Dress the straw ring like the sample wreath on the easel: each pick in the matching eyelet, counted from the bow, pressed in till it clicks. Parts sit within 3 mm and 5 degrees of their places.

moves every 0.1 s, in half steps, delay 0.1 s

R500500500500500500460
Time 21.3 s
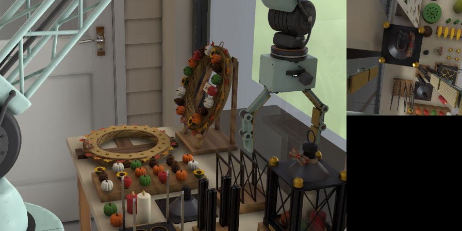C520 R571643589500600500405500470176e509473536

R490496506500500500460
R477490516500500500460
R458486524500506500460
R440484525500514500460
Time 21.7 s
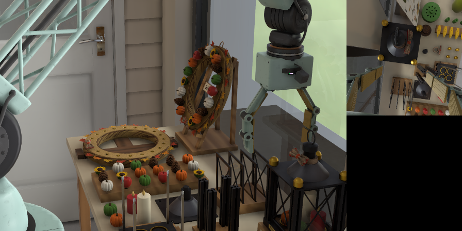C520 R566642592500600500404500471137e505472537

R427484521500524500460
R420486513500532500460
R415490504499536503460
R408494500499538503460
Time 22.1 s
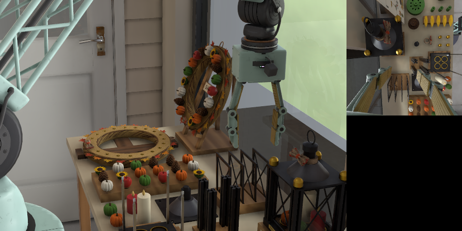C520 R549639595501600500400501493080e495465539

R402496494499536503469
R395498486499534503500
R397502480499532503500
R401504480499530503500
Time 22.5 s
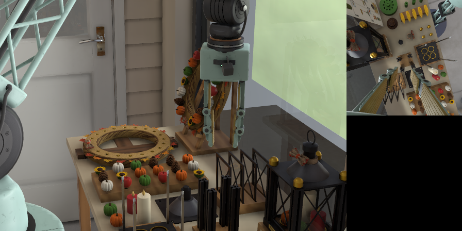C520 R528638592502600500402502520049e483458539

R416504481500524504500
R432504481500518504500
R453504485498514505500
R468502493498508504500
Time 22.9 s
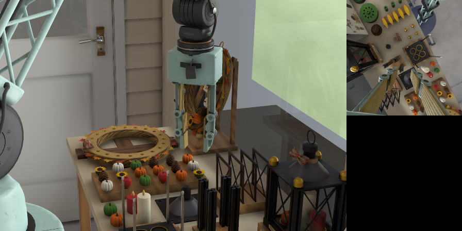C520 R513639589501600501406501534049e475454539

R484502495498504504500
hold
hold
hold
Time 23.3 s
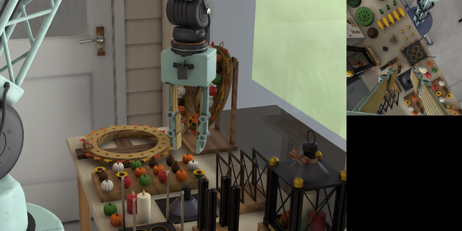C520 R510640588500600500407500536049e475454539

hold
B503500500
B512500500
B525500500
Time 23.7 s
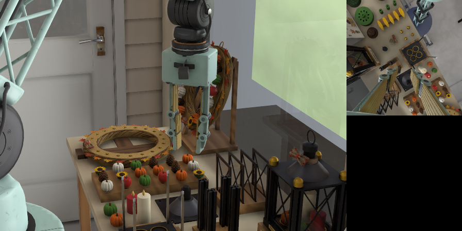C520 R510639589500600500407500536049e474454540

B538500500
B547500501
B554500501
B558500500
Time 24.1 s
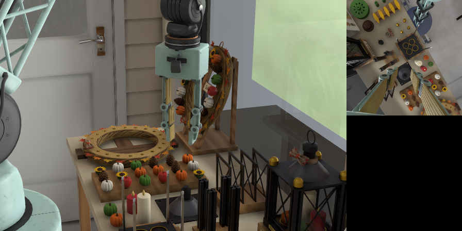C520 R504639608500600500407500536049e469454559

B561500500
R500500500500500500500 B560500501
B555500501
B549500500
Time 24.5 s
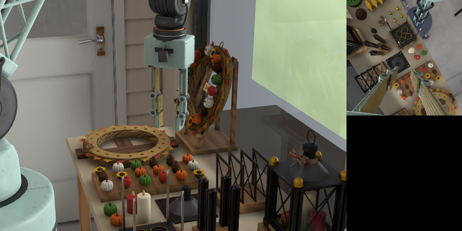C520 R496640633500600500407500536049e461454583

B540499500
B530499500
B518500500
hold
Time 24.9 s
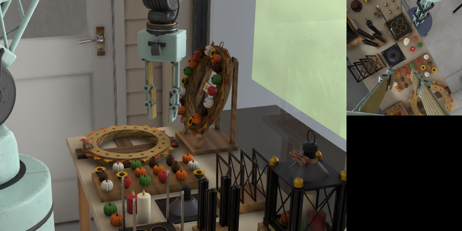C520 R492640646500600499407500536049e457454596

hold
R487506505500506500500 B500500500
R469514515500514500500
R451524528500524500500
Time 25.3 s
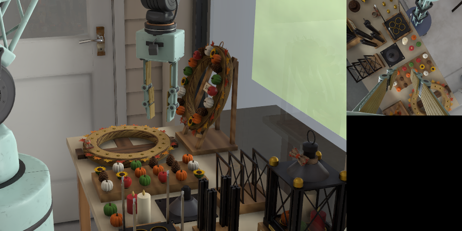C520 R489641647500600499409500540049e455455598

R439530530500530500500
R431534532500534500500
R432536534500536500500
R436536534501538502500
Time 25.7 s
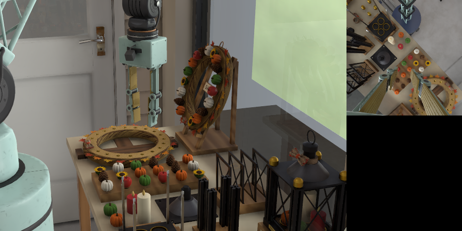C520 R475648654501600498421502562049e449459608

R438536533503538501500
R442536528503536501500
R446534526501536502500
R450534526501538502500
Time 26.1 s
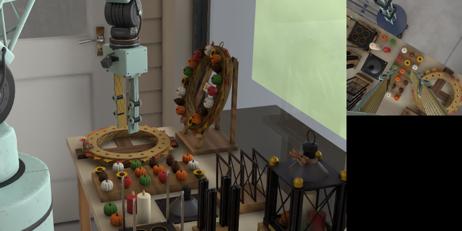C520 R463656661501600498442502581049e443464617

R452538525503538501500
R454536521503536501500
R458536519503536501500
R461536520502536503500
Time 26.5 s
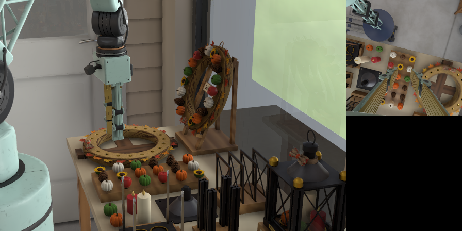C520 R453664665501600499467502594049e437469626

R464536518501536502500
R469534515501536502500
R471534514503538501500
R476536511503538501500
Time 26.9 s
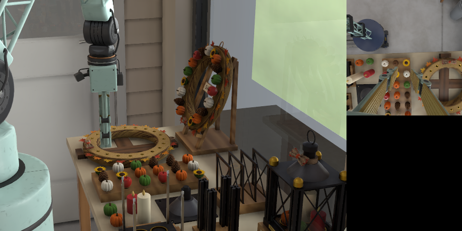C520 R446671669500600499494502600049e434475633

R478536510503536501500
R482536508501536502500
R486536508500536500500
R490534506502534499500
